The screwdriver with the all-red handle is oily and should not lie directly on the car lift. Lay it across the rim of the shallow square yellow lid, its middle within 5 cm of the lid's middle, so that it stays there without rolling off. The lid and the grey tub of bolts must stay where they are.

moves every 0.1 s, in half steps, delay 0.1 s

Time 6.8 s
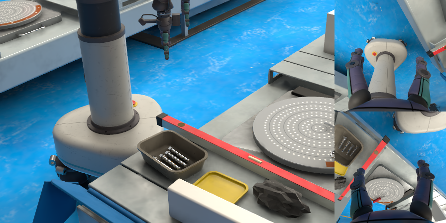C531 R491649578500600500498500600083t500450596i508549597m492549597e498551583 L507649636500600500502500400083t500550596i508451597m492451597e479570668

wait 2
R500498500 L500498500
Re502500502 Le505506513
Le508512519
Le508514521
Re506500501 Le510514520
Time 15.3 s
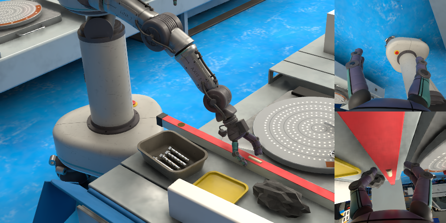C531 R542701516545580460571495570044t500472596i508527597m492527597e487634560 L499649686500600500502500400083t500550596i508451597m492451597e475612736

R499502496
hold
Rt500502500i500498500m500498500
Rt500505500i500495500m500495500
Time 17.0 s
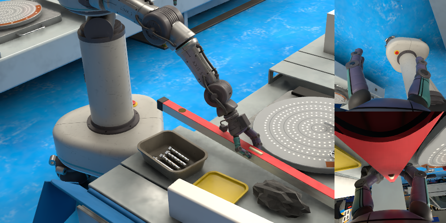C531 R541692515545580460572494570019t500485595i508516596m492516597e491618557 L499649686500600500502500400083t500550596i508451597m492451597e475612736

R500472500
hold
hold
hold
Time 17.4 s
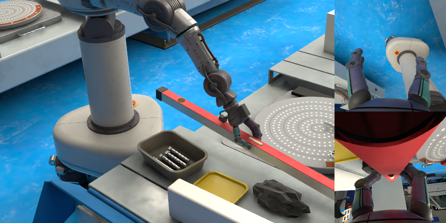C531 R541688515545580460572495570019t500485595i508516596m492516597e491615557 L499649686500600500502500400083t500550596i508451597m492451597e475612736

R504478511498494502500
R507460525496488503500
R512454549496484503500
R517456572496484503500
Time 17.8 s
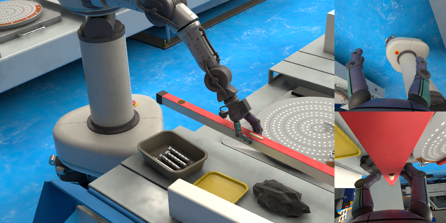C531 R542683518546580461568497574019t500485595i508516597m492516597e494606560 L499649686500600500502500400083t500550596i508451597m492451597e475612736

R519466586494484501500
R520480592494484501500
R520494588496486503500
R518502582496486503500
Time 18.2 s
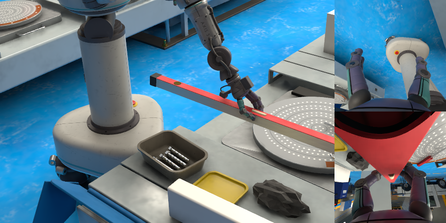C531 R547678537549579464558500581019t500485595i508516597m492516597e501599576 L499649686500600500502500400083t500550596i508451597m492451597e475612736

R516510570496484503500
R514514558496484503500
R509518543496484503500
R506518529496486503500
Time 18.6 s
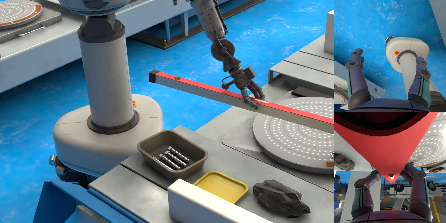C531 R550680551551580468549504587019t500485595i508516597m492516597e503601585 L499649686500600500502500400083t500550596i508451597m492451597e475612736

R503512516498492500500
hold
hold
R500496498500500500500
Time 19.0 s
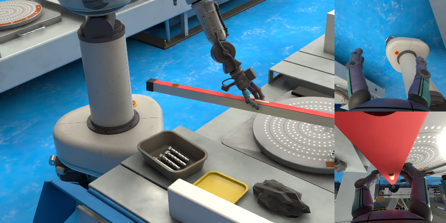C531 R551683554552580470544505590019t500485595i508516597m492516597e504603586 L499649686500600500502500400083t500550596i508451597m492451597e475612736

hold
hold
R485508505500498502500
R471522510501498506500
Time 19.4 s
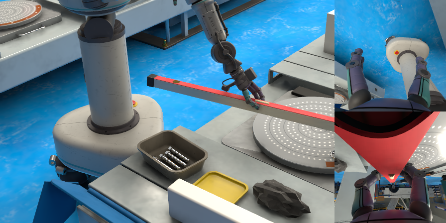C531 R551683554552580470544505590019t500485595i508516597m492516597e504603586 L499649686500600500502500400083t500550596i508451597m492451597e475612736

R469532508501498506500
R475534507501498506500
R485528505501498504500
R492522502500498502500
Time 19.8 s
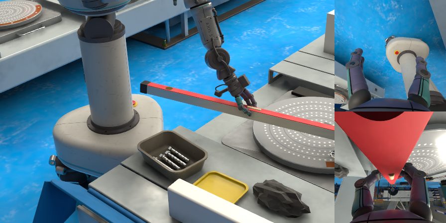C531 R545691555549582472542506591019t500485595i508516597m492516597e504608587 L499649686500600500502500400083t500550596i508451597m492451597e475612736

R492512491500490502500
R490504482500482500500
R489500478500478500500t500531478i500471483m500470483
R492500479500476500500
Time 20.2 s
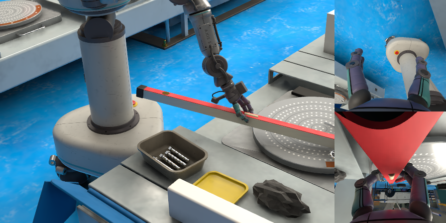C531 R544694553551583476534506594019t500485595i508516597m492516597e503609581 L499649686500600500502500400083t500550596i508451597m492451597e475612736

R495500485500476500500
R498498490500476500500
R500496498500480500500
R501496506500482498500
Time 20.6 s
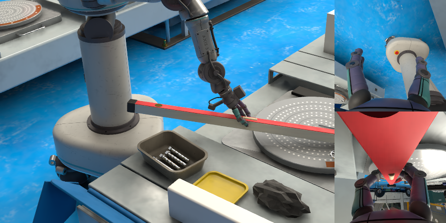C531 R543694550554583485517506598019t500485595i508516597m492516597e501609573 L499649686500600500502500400083t500550596i508451597m492451597e475612736

R501498514500484498500
R500498518500486500500
R499496527500488500500
R500496533500490500500
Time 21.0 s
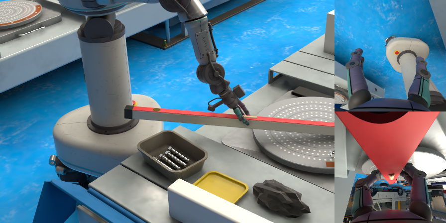C531 R543694553555583491506507600019t500485595i508516596m492516597e501609574 L499649686500600500502500400083t500550596i508451597m492451597e475612736

R498496541500492500500
R497496546500492500500
R495498548
R495498548
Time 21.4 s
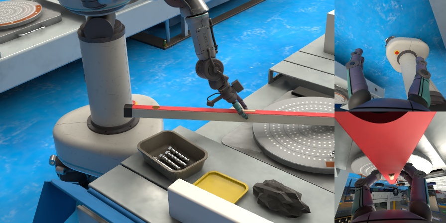C531 R543694562556583494500507600019t500485595i508516596m492516597e503607581 L499649686500600500502500400083t500550596i508451597m492451597e475612736

R496496542500498500500
R496492533
R499472516
R504446507
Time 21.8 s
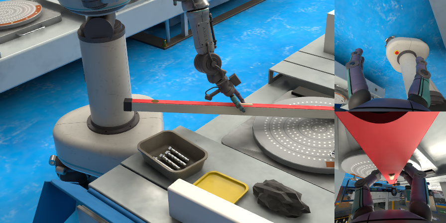C531 R542693571556583495499507600019t500485595i508516596m492516597e504605588 L499649686500600500502500400083t500550596i508451597m492451597e475612736

R510428518505506497500
R518422539511514496500
R525434562513518495500
R531454582515520493500
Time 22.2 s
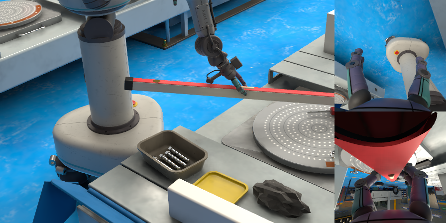C531 R545679576557582495506501600019t500485595i508516596m492516597e502592592 L499649686500600500502500400083t500550596i508451597m492451597e475612736

R535476593515520493500
R538492596515520493500
R538504596515522493500
R537510593515522493500
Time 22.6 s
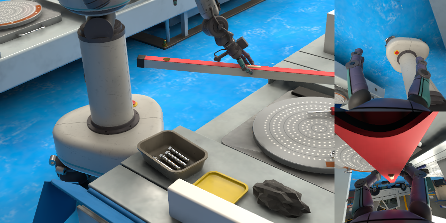C531 R553675596560580495521490597019t500485595i508516596m492516596e501594608 L499649686500600500502500400083t500550596i508451597m492451597e475612736

R533514585517520493500
R528514576517520493500e493544546
R520512561513518493500e492534532
R515510546511514496500e495526517
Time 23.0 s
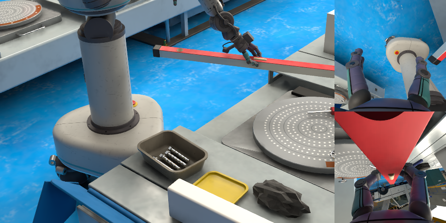C531 R560679614563577495535478591019t500485595i508516596m492516596e499602618 L499649686500600500502500400083t500550596i508451597m492451597e475612736

R513508536511514496500e499524504
R513508532511516494500e502522500
R512508530513518495500e503522495
R508504519509514496500e503516495
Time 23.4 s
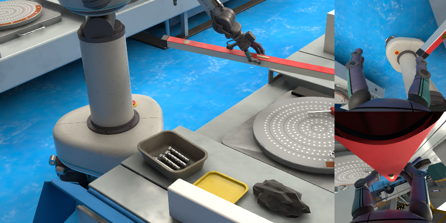C531 R564681621566575494543469585019t500485595i508516596m492516597e499608619 L499649686500600500502500400083t500550596i508451597m492451597e475612736

hold
hold
hold
R510510500502500500500
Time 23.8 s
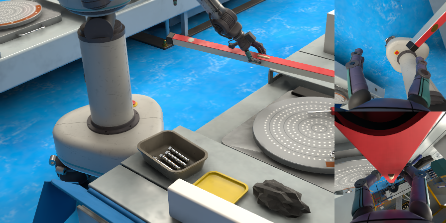C531 R564682623566575493547466581019t500485595i508516596m492516596e499608618 L499649686500600500502500400083t500550596i508451597m492451597e475612736

R519526502506500499500e512540467
R518532500508500498500e513548461
R514530499506500499500e506548468
R508528500504498499500
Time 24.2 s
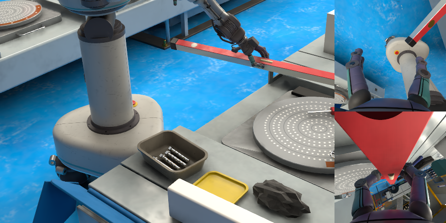C531 R567687623566575496547462580019t500485595i508516596m492516596e501618612 L499649686500600500502500400083t500550596i508451597m492451597e475612736

R504522497504500499500
R503510493502504500500
R502502487500506500500
R500506482500510500500
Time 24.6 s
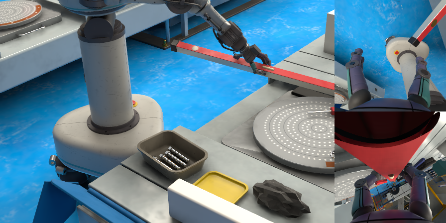C531 R569692622566575497548461579019t500485595i508516596m492516597e501623610 L499649686500600500502500400083t500550596i508451597m492451597e475612736

R502512479500512500500
R500516482500514500500
R499518484500514500500
R497510486500516498500
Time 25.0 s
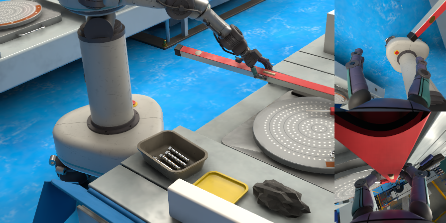C531 R568695618566575491555461574019t500485595i508515596m492516596e499628608 L499649686500600500502500400083t500550596i508451597m492451597e475612736

R496502489500516498500
R495496493500516500500
R495496493500516500500
R495496495500516500500
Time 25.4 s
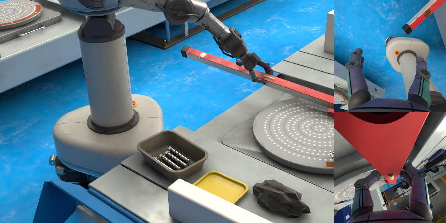C531 R568696615564575483563461567019t500485595i508515596m492516596e499629609 L499649686500600500502500400083t500550596i508451597m492451597e475612736

R493498495500516500500
R491498498500516500500
R489498498500516500500
R489496498500516500500
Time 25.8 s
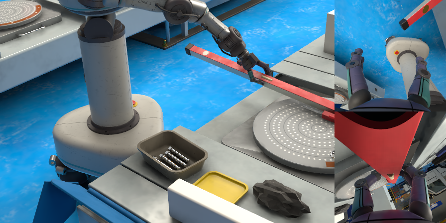C531 R566696614562575476570461559019t500485595i508515596m492516596e499629610 L499649686500600500502500400083t500550596i508451597m492451597e475612736

R491496496500516500500
R489498498500516500500
R490498500500516500500
R488498500500516500500
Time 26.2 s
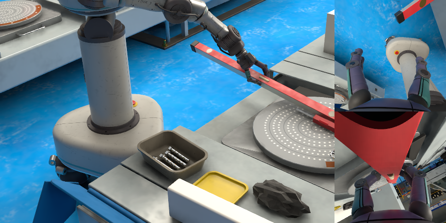C531 R564696614559575469577461551019t500485595i508515596m492516596e498630611 L499649686500600500502500400083t500550596i508451597m492451597e475612736

R488498500500516500500
R487496498500516500500
R487496498500516500500
R488496500500514500500
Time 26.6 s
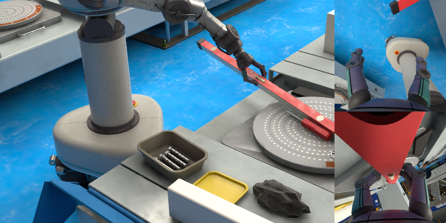C531 R561696613555575462582461542019t500485595i508515596m492516596e498629612 L499649686500600500502500400083t500550596i508451597m492451597e475612736

R486498501500514500500
R488496500500516500500
R488498500500516500500
R486498501500514500500
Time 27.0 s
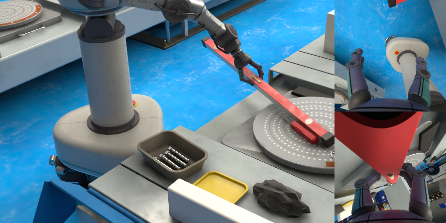C531 R559696613550575456586461532019t500485595i508515596m492516596e497630613 L499649686500600500502500400083t500550596i508451597m492451597e475612736

R486496501500514500500
R486496501500514500500
R486498501500514500500t500531479i500472484m500470482
R486496501500514500500
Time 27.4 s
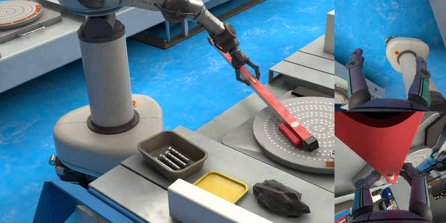C531 R555696613545575451589461523019t500485595i508515596m492516596e497630614 L499649686500600500502500400083t500550596i508451597m492451597e475612736

R486496503500512498500
R490496502500510498500
R492498502500506500500
hold
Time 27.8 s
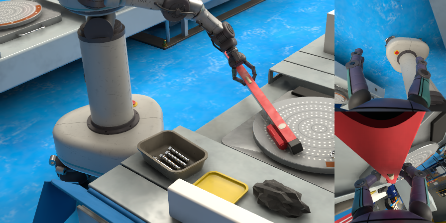C531 R553696613542574448590460516019t500485595i508515596m492516596e497629615 L499649686500600500502500400083t500550596i508451597m492451597e475612736

hold
hold
R496498501500502500500
R490498500
R487496498
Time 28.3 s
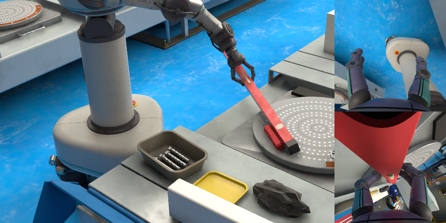C531 R552696613541575447591461515019t500484595i508515596m492516596e497628615 L499649686500600500502500400083t500550596i508451597m492451597e475612736

R491492498
R507478496500502500500e508484490
R524460487e515478481
R523446461498498500500
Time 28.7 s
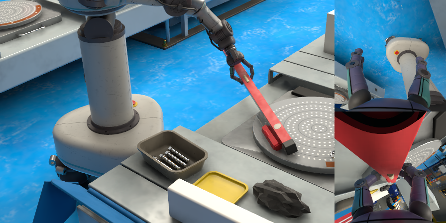C531 R553692612540575447591461514019t500484595i508515596m492515596e499624613 L499649686500600500502500400083t500550596i508451597m492451597e475612736

R511444434496494503500
R499452413495488505500
R491464404495484507500
R484476399494482509500
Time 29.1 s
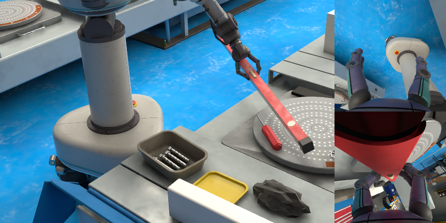C531 R554683595542575448591464523019t500484595i508515596m492515596e504607603 L499649686500600500502500400083t500550596i508451597m492451597e475612736

R484482399492482510500
R483488397491482508500
R483492397493482507500e498476458
R483496397493482507500e498488460
